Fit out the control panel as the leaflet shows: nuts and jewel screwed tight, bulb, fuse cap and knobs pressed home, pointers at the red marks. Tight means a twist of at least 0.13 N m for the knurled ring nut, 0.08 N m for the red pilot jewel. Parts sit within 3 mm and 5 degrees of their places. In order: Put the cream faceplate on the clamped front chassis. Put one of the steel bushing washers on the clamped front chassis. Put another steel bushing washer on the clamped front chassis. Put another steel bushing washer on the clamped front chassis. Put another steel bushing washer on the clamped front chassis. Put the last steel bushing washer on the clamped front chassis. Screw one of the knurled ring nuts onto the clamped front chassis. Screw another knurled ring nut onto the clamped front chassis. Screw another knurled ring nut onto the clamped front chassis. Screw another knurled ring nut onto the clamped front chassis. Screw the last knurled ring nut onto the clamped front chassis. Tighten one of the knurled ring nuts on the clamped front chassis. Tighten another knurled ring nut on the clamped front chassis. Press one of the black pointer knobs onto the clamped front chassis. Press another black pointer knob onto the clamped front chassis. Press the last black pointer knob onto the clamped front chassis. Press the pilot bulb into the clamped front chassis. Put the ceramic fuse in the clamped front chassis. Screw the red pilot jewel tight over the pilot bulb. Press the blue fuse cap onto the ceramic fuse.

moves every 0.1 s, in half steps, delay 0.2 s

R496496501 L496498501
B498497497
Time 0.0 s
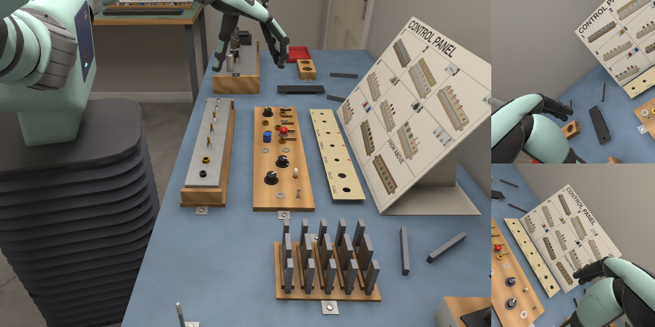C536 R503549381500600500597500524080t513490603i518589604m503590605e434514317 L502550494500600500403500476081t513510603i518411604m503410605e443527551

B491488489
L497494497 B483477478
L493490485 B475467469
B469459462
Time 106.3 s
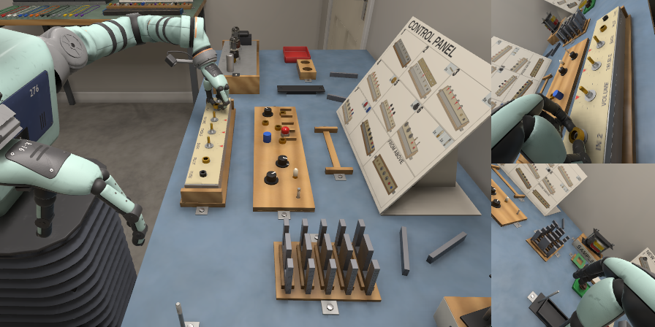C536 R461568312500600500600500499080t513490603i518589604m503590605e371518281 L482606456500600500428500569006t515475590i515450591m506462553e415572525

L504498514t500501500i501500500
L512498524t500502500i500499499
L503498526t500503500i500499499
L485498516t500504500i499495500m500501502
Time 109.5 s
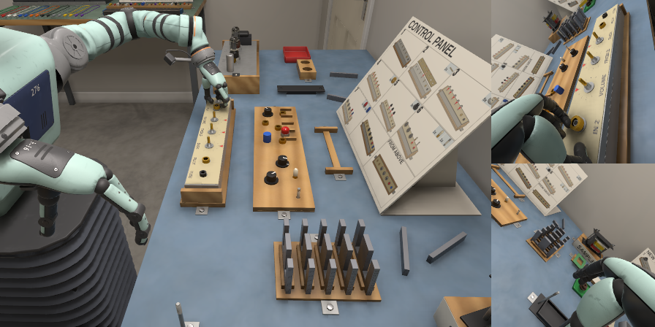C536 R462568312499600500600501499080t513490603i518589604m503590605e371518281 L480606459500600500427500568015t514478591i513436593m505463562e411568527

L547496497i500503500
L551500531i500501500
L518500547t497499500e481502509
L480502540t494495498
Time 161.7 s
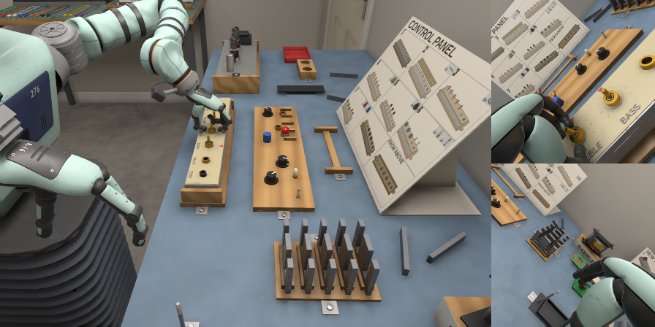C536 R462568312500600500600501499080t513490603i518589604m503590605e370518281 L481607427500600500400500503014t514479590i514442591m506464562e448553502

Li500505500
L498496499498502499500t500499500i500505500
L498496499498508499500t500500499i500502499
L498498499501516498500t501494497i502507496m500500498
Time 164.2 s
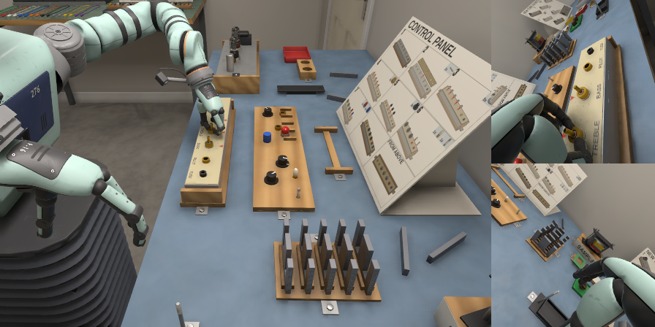C536 R462568312499600500600501499080t513490603i518589604m503590605e370518281 L481607426500600500435500576006t517474590i515448592m506462553e437558512

L497498503502442501500t500502500i500498500
L497498503500430500500t500503500i500498500
L498498501498426499500t500504500i500497500
L498496501501426498500t498504500i499495500m500501504
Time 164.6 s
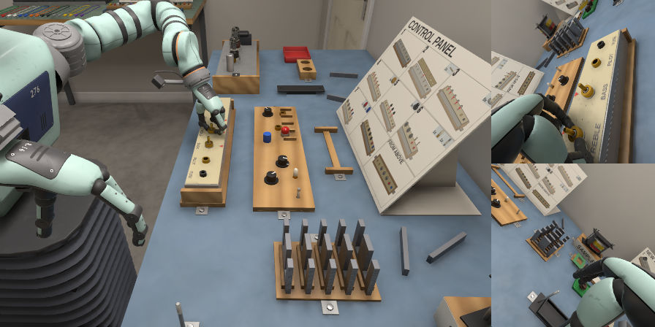C536 R462568312500600500600500499080t513490603i518589604m503590605e370518281 L481607427500600501420499559007t517475590i515447592m506462553e439557511

L498496501501432498500i499495500m500500505
L498496499501460498500m500500506
Lt498501501i500499500m500500505
L496498501502498501500i500501500m500500504
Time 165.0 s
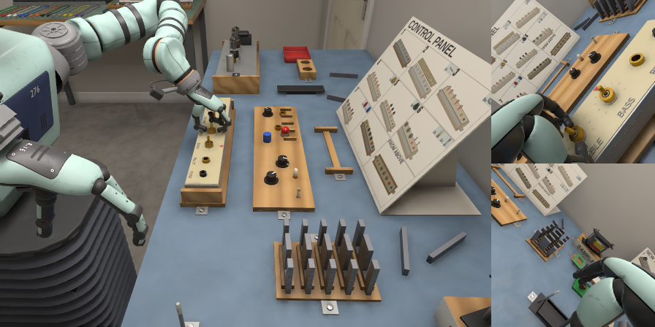C536 R462568312499600500600501499080t513490603i518589604m503590605e371518281 L481607427500600500400500509014t516479590i514442592m506463556e447554503

Lt499500500m500500503
L498496501
Lt500497500i500503500
Lt500495500i500505500m500500501
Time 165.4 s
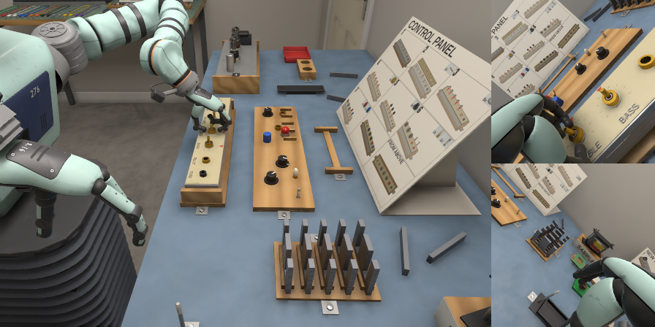C536 R462568312500600500600500499080t513490603i518589604m503590605e370518281 L481607427500600500400500503015t514479591i514442592m506463561e448554502

L499498502
Li500505500
Lt500498500i500505500
Lt500503500i501505500
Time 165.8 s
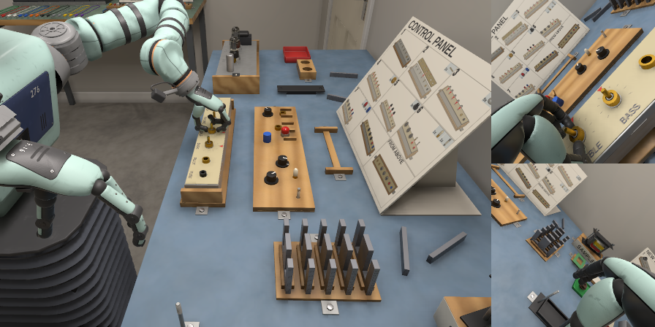C536 R462568312499600500600501499080t513490603i518589604m503590605e370518281 L481607427500600501400500503008t514476591i515446592m506463562e448554502

Lt500500499i500502499
L498498499498506499500t501493497i502507496m500500498
L496496499498516499500t501487494i502512492m500500497
L496496501500526500500t502484492i503515490
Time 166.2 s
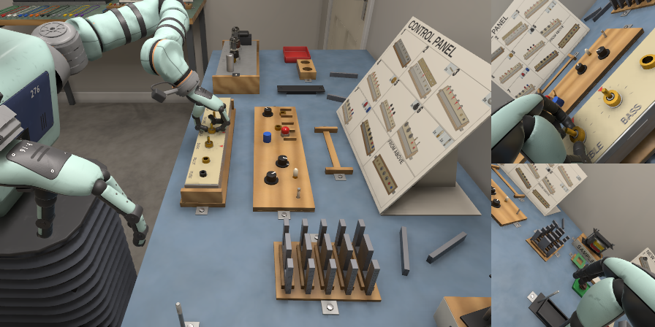C536 R462568312499600500600501499080t513490603i518589604m503590605e370518281 L481607427500600500400500504008t514476590i515449592m506463562e448554502

L498496499500532500500m500500497
L496496499500536500500t502484492i504517489
L497496497500536500500t501484492m500500497
L497496497500536500500
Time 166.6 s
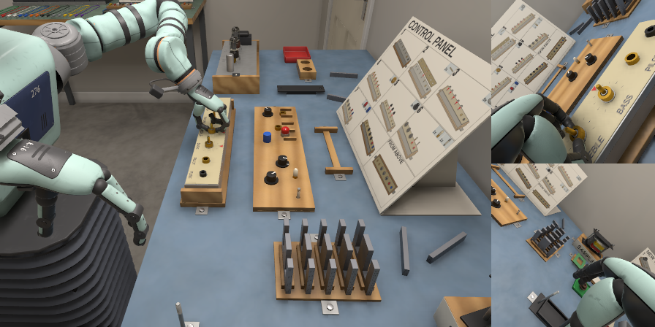C536 R462568312499600500600501499080t513490603i518589604m503590605e370518281 L481607427500600500403500524005t516474590i515449592m506463559e445556506

L497496497500536500500i504518489m500500497e483500516
L495496495500536500500
L493498494500538500500
L491498493500538500500t498485491m500500498
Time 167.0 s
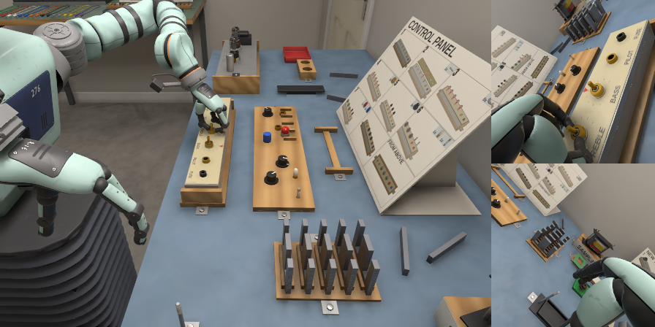C536 R462568312499600500600501499080t513490603i518589604m503590605e370518281 L482607427500600500413500550004t517473590i515449592m506463556e440557510

L492498491500536500500
L490498491499526502500
L490498491499516502500
L488498490499512502500
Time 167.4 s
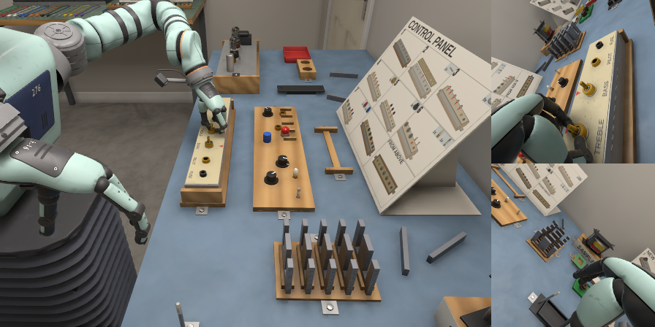C536 R462568312499600500600501499080t513490603i518589604m503590605e370517281 L482607428501600500429501570004t517472590i515449593m506463553e438557512

L488498490500510500500
hold
hold
Lt500489494i503514491
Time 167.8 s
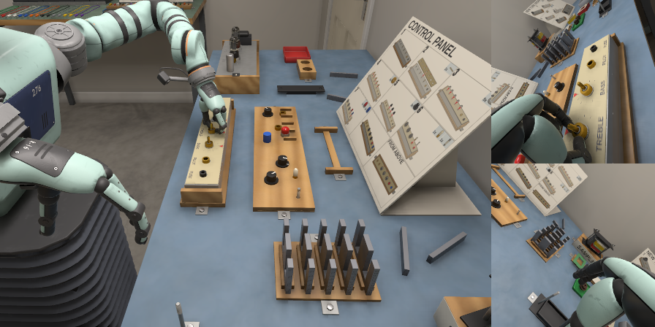C536 R462568312499600500600501499080t513490603i518589604m503590605e370518281 L482607428501600499434501575003t517472590i515449593m506463553e437557513

L488496490t500496498i501505497
L488494490t500501500i500499500
L488488490t500502500
L495476495502500501500t501502500i500498500
L509466505502494501500t501502500i500498499
L538466519500478500500t499505500i499494499m500500502
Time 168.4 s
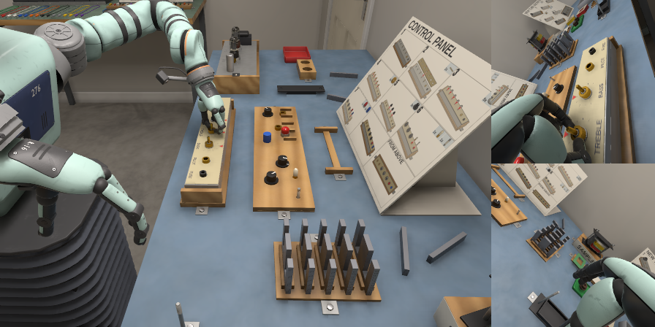C536 R462568312500600500600500499080t513490603i518589604m503590605e370518281 L481606427500600499435501576006t516474590i514447593m506463553e437557513

L565472535500462500500t498507500i499493499m500500505
L589482546500448500500m500501506
L604492552500436500500t498504500m500501506
L607504554501434498500m499500504
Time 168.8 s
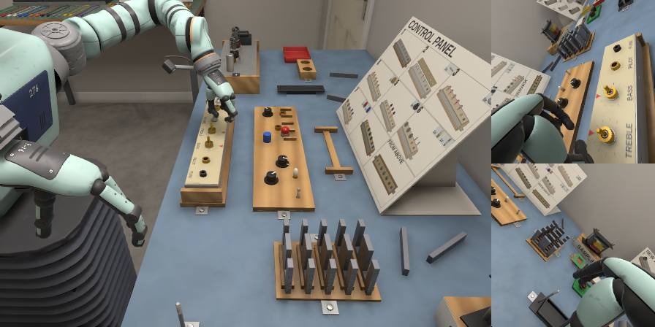C536 R462568312499600500600501499080t513490603i518589604m503590605e371517281 L489600430500600500423500564013t516478590i514442592m506463555e438554512

L604518552502436499500
L587538544501446498500m500499502
L563556533501462496500m500500501
L534554520503478497500
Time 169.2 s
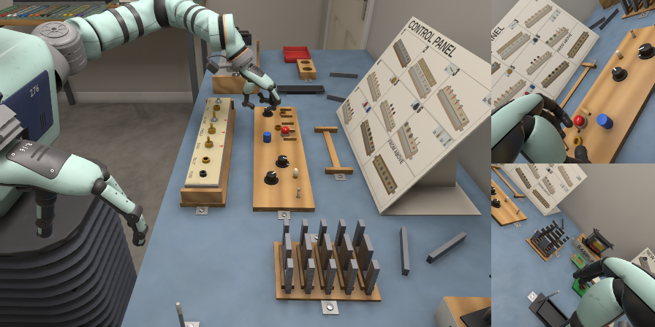C536 R462568312500600500600500499080t513490603i518589604m503590605e371517281 L513601442498600500402498521018t514482590i514439592m505464561e444555506

L510542509
L499522502
L496506499
hold
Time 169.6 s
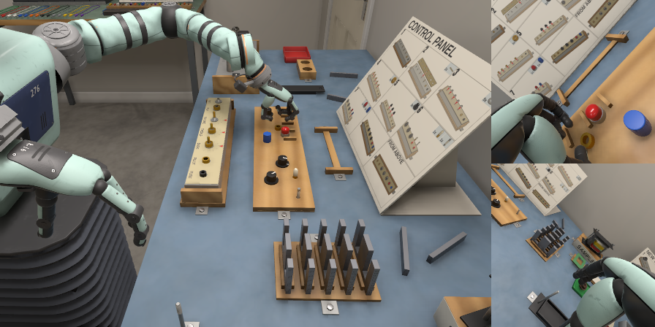C536 R462568312499600500600501499080t513490603i518589604m503590605e370518281 L522612447499600500400499503018t514482590i514439592m505464562e448561502

hold
L499508502t500498501i500503500e503500497
L499518502t501495500i501505500
L498516501i501505500
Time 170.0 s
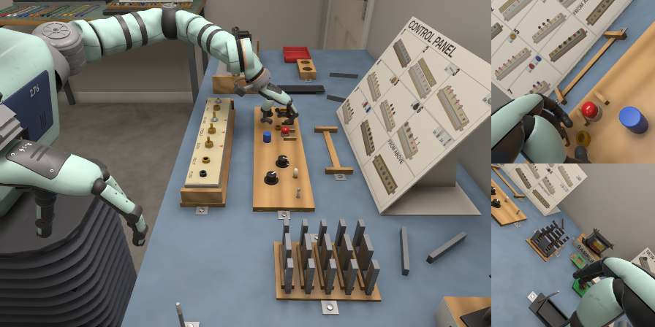C536 R462568312500600500600501499080t513490603i518589604m503590605e370517281 L522614447500600500400500503018t514482590i514439592m505464562e448562502

L498510499498500499500i500505500
L498502499t500498500i501505500
Li501505500
L498500501t500498500i501505500
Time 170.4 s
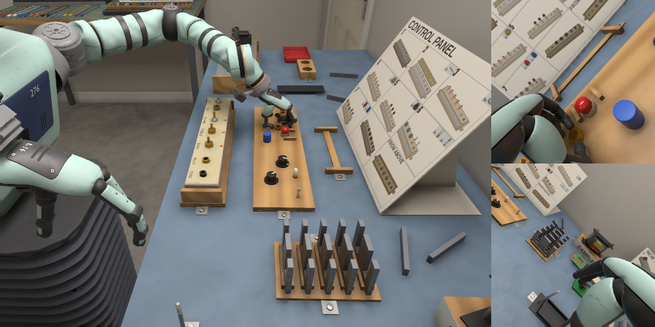C536 R462568312500600500600500499080t513490603i518589604m503590605e370518281 L522617447500600500400500503011t515477590i515445592m505464562e448563502

Lt500497500i500503500
Lt500500499i500501500
L498496501t500498499i500503499m500500498
L498482501t500496498i500504498m500500497
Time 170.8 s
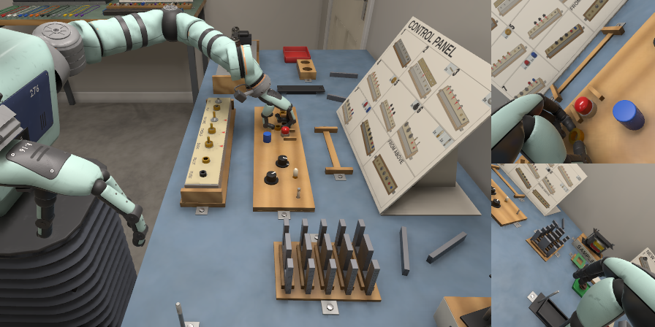C536 R462568312500600500600501499080t513490603i518589604m503590605e370518281 L522617447500600500400500503007t515476591i515449591m505464562e448563502

L494464500
L478442498500512500500t500495498i501505498m500500497
L456430494500526500500i501506498
L429434492500542500500m500500497
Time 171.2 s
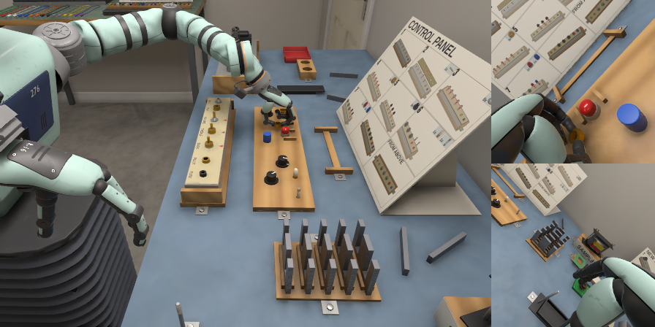C536 R462568312499600500600501499080t513490603i518589604m503590605e370518281 L522614447500600500400500503006t515475590i515449591m505464559e448561503

L408446488500558500500
L394468486500568500500m500500497
L389488487499570502500
L398496487499564504500
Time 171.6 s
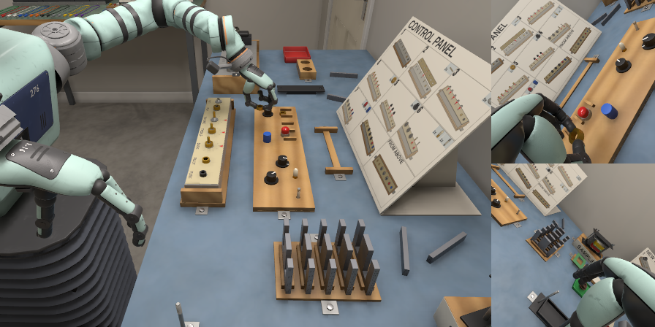C536 R462568312499600500600501499080t513490603i518589604m503590605e370518281 L507601445501600500406501533006t515475590i515450592m505464556e438554511

L412498487499554502500m500499498
L440502491499538502500
L466504495499522504500
L484502498
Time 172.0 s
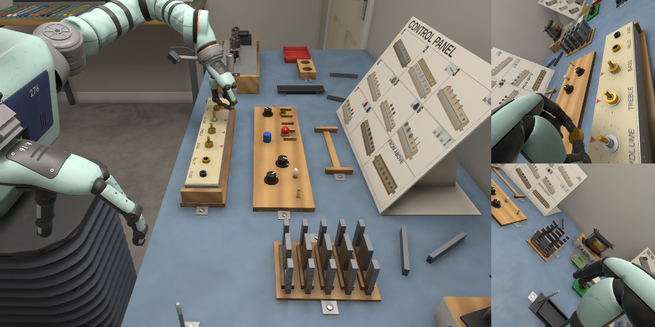C536 R462568312499600500600501499080t513490603i518589604m503590605e371518281 L486599442502600500432501573005t515475590i515450592m505463554e427552519

hold
L498498499
hold
L498498499501500498500
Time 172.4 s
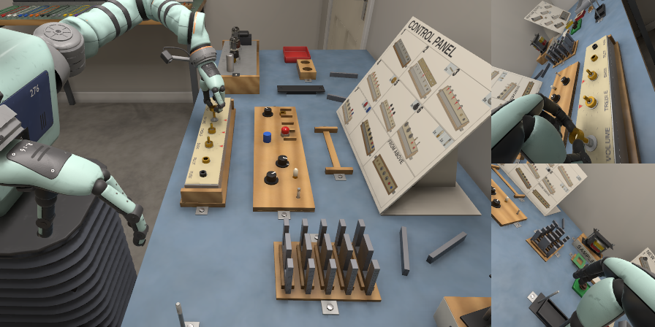C536 R462568312499600500600501499080t513490603i518589604m503590605e371518281 L481600441500600500439500579006t515475590i515450592m505463553e425552520

L500500500498500493500
L500504500497500489500
L498510499498500491500
L498514499499500496500
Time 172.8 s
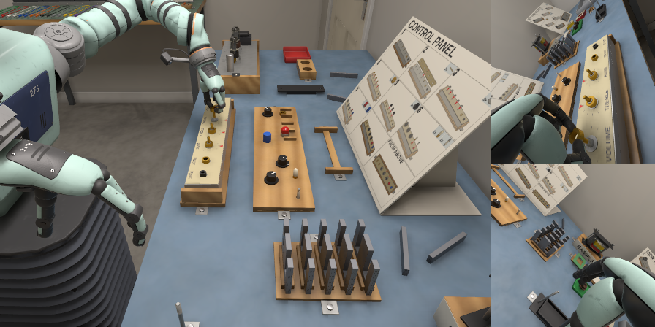C536 R462568312499600500600501499080t513490603i518589604m503590605e371518281 L482601441503600499439503579006t515475590i515450592m505463553e424553520

L498514499
L498512499
L498508499
L498504501
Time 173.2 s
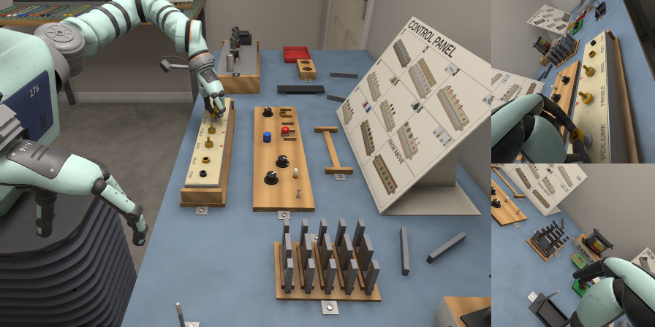C536 R462568312499600500600501499080t513490603i518589604m503590605e371518281 L482604441506600498439505579006t515475590i515450592m505463553e424554521

L498502501
L498502499
hold
hold
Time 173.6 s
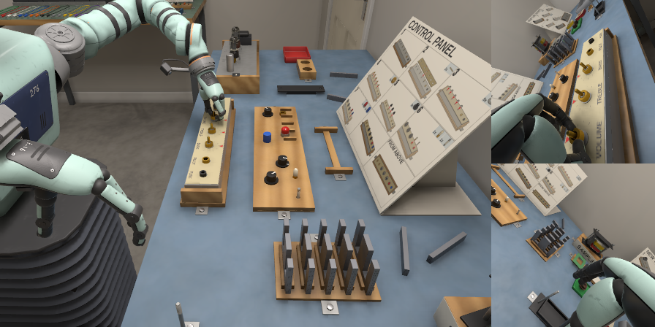C536 R462568312500600500600501499080t513490603i518589604m503590605e371518281 L482606441507600498439505579006t515475590i515450592m505463553e424555521

L498498501502492507500t500498499i501503498
L496498505502484513500t500500501i500501500
L506500514502480509500t500501500i500499500
L514500525501482502500t500502500i500499500
L503500526500488500500t500503500i500498500
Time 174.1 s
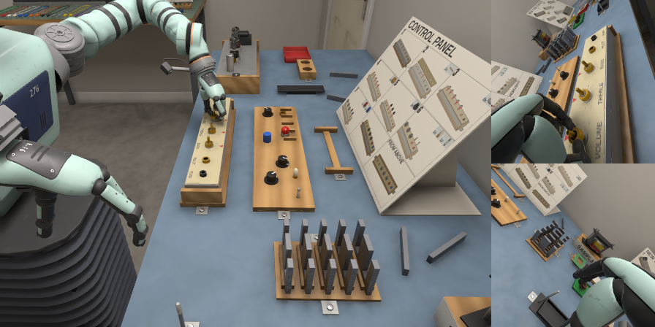C536 R462568311499600500600501499080t513490603i518589604m503590605e371518281 L482606441501600499434501575006t515474590i515448592m505463553e425555520

L485498516t499504500i499495500m500501503
L463496490t500502500m500501506
L453496462m500501506
L477498448m500500505e537502481
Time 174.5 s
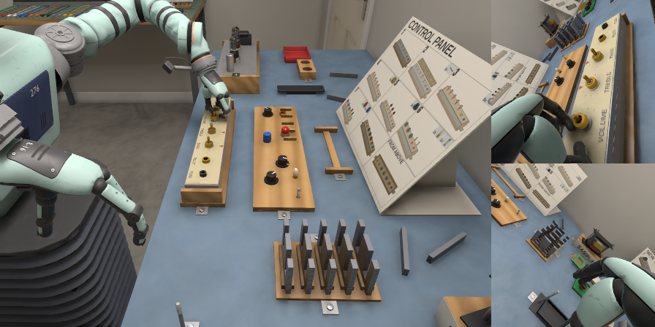C536 R462568312499600500600501499080t513490603i518589604m503590605e371518281 L482607446500600500427500569011t514478590i515446592m505463553e422553521

L513498456i502508497m500500502e548510476
L539504488i501504498m500499504
L550502529i500501499m500500503
L518498547t498498500m500500502
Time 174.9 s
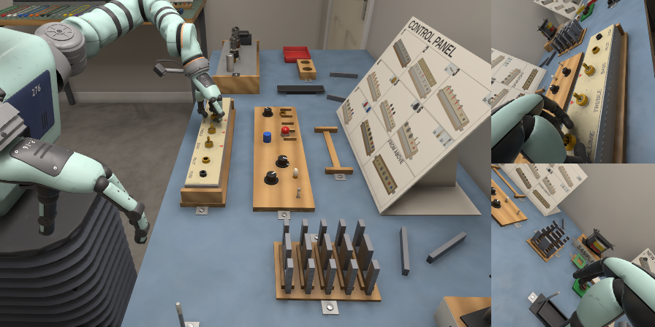C536 R461568312500600500600500499080t513490603i518589604m503590605e370518281 L480606438500600500427500568013t514478590i514443592m505464558e427554519

L482498541t495495499
L453498503
L445496466
L476496452m500500501
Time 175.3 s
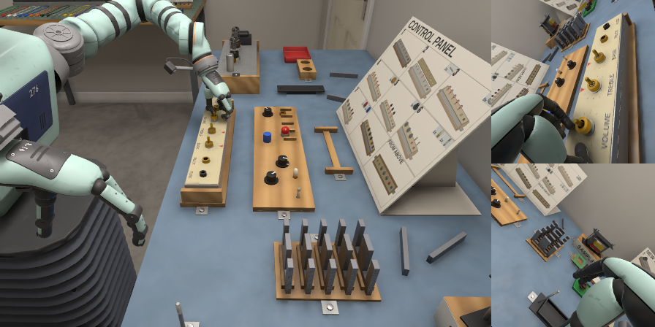C536 R462568312499600500600501499080t513490603i518589604m503590605e371518281 L483607445500600500427500569012t515479591i514444591m505464561e423553521

L512496458
L537502488i501504499m499499503
L551504527t500501500i500501500
L521500543m500500501
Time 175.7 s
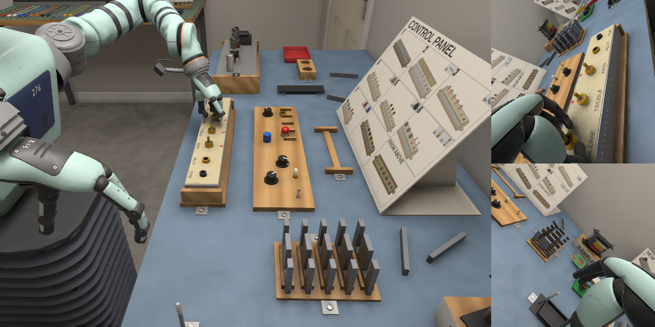C536 R461567312500600500600500499080t513490603i518589604m503590605e370518281 L480606438500600499427501569011t515477591i514443591m506464559e427554519

L483500539t495496498
L451498503t498498499
L445494468
L476496452
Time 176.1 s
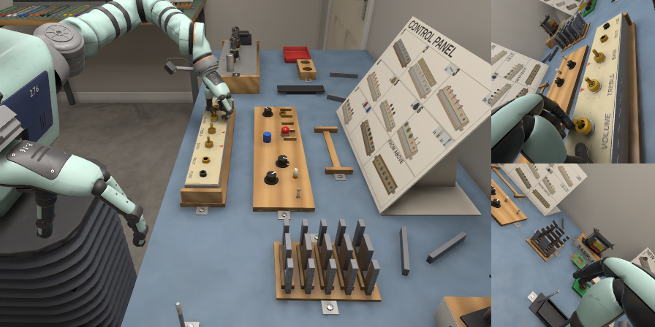C536 R462568312499600500600501499080t513490603i518589604m503590605e371518281 L483607445500600500427500569013t515479591i514444591m505464562e423554521

L512498458
L537504488i501504499
L551504527i500501500
L522500546t498498500
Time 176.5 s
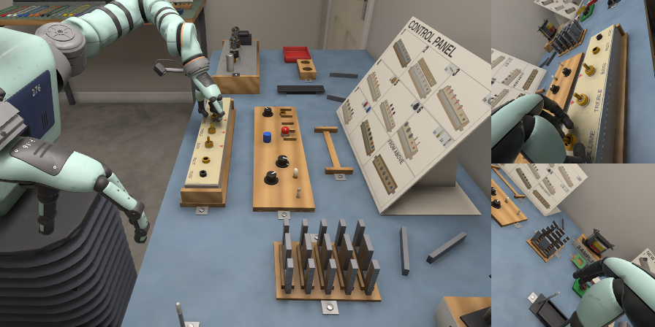C536 R461567312500600500600500499080t513490603i518589604m503590605e370518281 L480606438500600499427501569012t514478590i514443592m505464560e427554519

L485502539i500499500
L453498503
L445494468
L476494454
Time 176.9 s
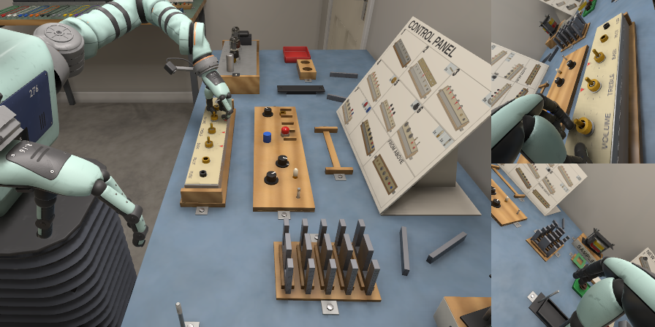C536 R462568312499600500600501499080t513490603i518589604m503590605e371518281 L483607445500600500427500569012t514478591i514444591m505464562e423554521

L514496458i501507498
L539504488i500504499
L551504527i500501500
L520500545
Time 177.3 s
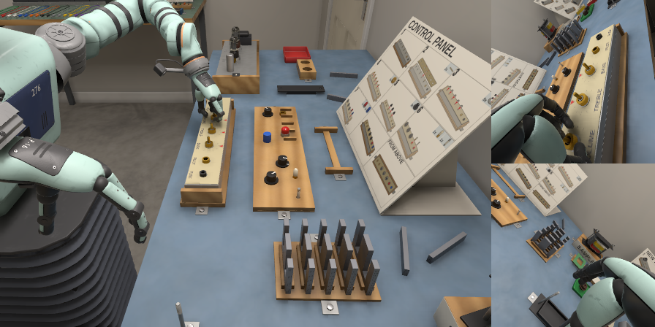C536 R461567312500600500600500499080t513490603i518589604m503590605e370518281 L480606438500600499427501569012t514478591i514442591m505464560e427555519

L481498538t496495498
L451498503t499498499
L445494468
L476496452t501500500e534504483
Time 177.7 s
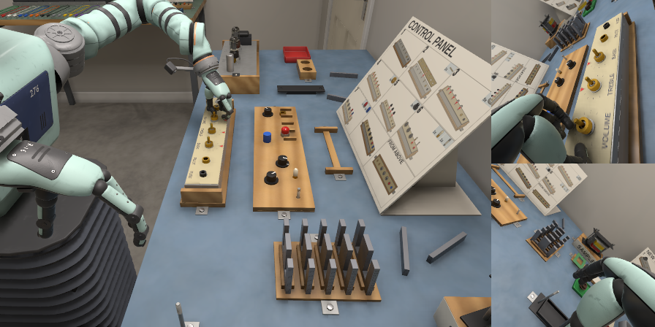C536 R462568312499600500600501499080t513490603i518589604m503590605e371518281 L483607445500600500427500569012t514478591i514444591m505464562e423554521

L515498456i501508498
L540504491
L550502529i500501500
L520500545t497499500
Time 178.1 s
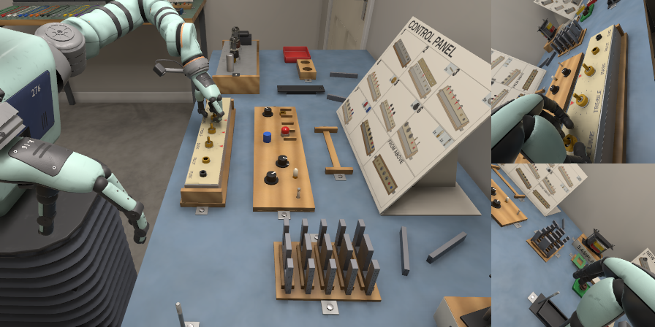C536 R461568312500600500600500499080t513490603i518589604m503590605e370518281 L479606438500600500427501569012t514478590i514443592m505464560e427554519

L485502544t492495499i500499500
L455500506
L445496468
L476496454
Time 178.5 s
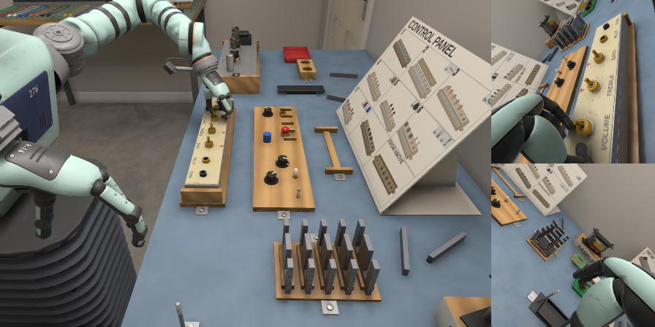C536 R462568312499600500600501499080t513490603i518589604m503590605e371518281 L483607445500600500427500569013t515479591i514444592m505464562e423554521

L514496458i501508498
L535502485
L549504524i500501500
L521500543
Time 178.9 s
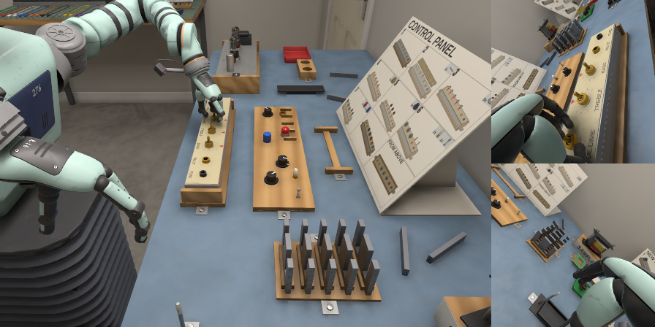C536 R462567312500600500600500499080t513490603i518589604m503590605e370518281 L480606439500600499427501569012t514478591i514442592m505464560e427554519

L482500541t497494498
L451498505t499498499
L445496468
L476496452
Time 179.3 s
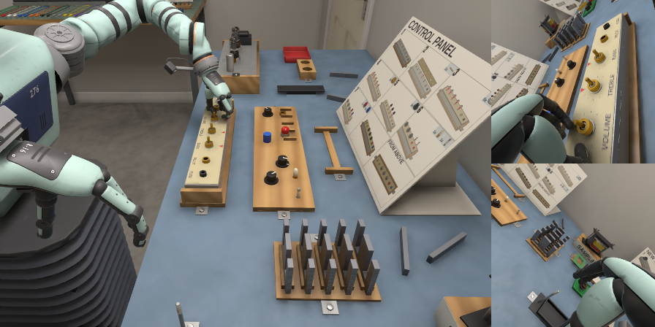C536 R462568312499600500600501499080t513490603i518589604m503590605e371518281 L483607445500600500427500569012t514478591i514444591m505464562e423554521

L515498456i501508498
L537504488
L551504527i500501500
L526500541t498498500
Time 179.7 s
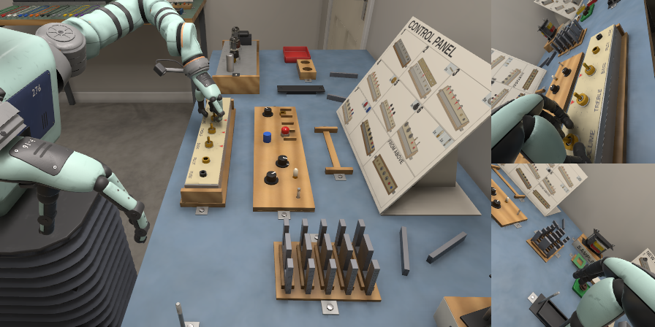C536 R461567312500600500600500499080t513490603i518589604m503590605e370518281 L480606438500600499427501569012t514478590i514443592m505464560e427555519

L489500532t496495499i500499500
L453498503t499498500
L439494474
L469494462
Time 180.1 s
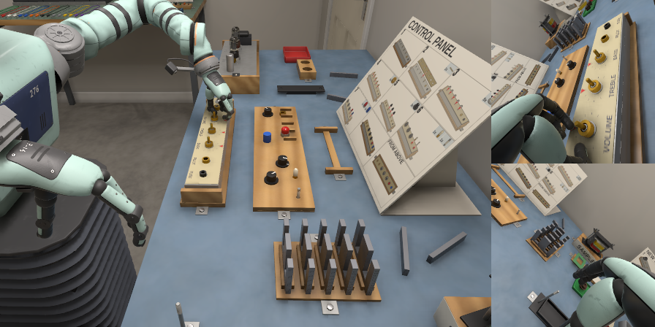C536 R462568312499600500600501499080t513490603i518589604m503590605e371518281 L484607444500600500427500569012t514478591i514444592m505464562e424555520

L506498464i501507498
L538506492e534510483
L558504523502494501500i500501500
L527502537500460500500m500499502
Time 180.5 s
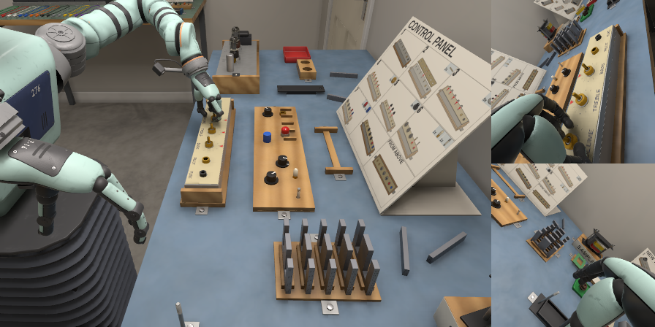C536 R461567312500600500600500499080t513490603i518589604m503590605e370518281 L479606439501600499427501569012t514478591i514442592m505464560e426555520

L487504532500424500500
L474500505500408500500
L480498482501412498500
L492496483501446496500
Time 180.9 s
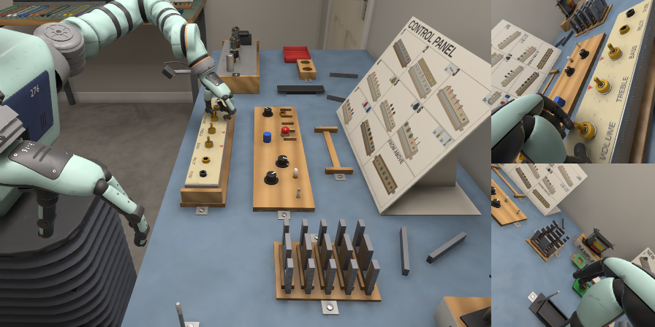C536 R462568312499600500600501499080t513490603i518589604m503590605e371518281 L484607445499600500410499544012t514478591i514443592m505463563e426554519

L498496493501480498500
L498498499
hold
Lt501498500i501503500
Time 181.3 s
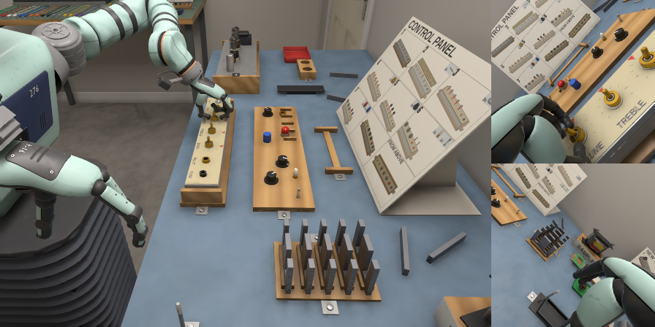C536 R462568311499600500600501499080t513490603i518589604m503590605e371518281 L481607442501600500400501503012t514478591i514443592m505463563e434554514

Lt501495500i501505500
hold
Li500505500
Lt500503500i500503500
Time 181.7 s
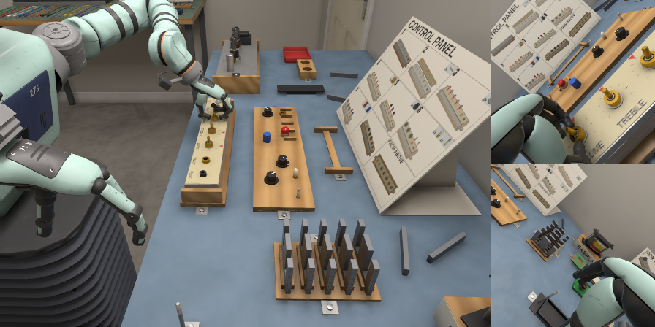C536 R462568312500600500600500499080t513490603i518589604m503590605e371518281 L481607442500600500400500503009t514476591i515446592m505463563e434554514

Lt500496497i501506497m500500498
L496498499t501489494i502511493m500500497
Lt502483491i503515490
Lt502485492m500500497
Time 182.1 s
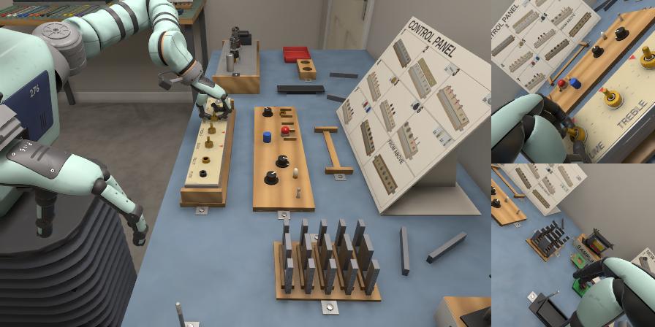C536 R462568312499600500600501499080t513490603i518589604m503590605e371518281 L481607442500600500400500503006t514475590i515449591m505463562e435554514

Lt502484492i503516491
Li503516490m500500497
hold
L499496498502502501500t502484491m500500497
